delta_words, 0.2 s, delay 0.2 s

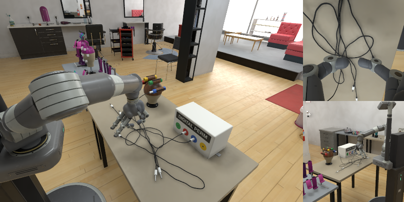R -70 598 709, 5 99 12, -88 10 -46, 18, tips 0 -22 157, 30 125 157, 0 20 160, -30 125 157. Camera 724, 2 52 85, 100 -3 0

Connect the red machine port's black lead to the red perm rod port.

R left 71 down 22 away 13 ccw 16 tipleft 10 close 1t500500500i500500500m500500500r500499500
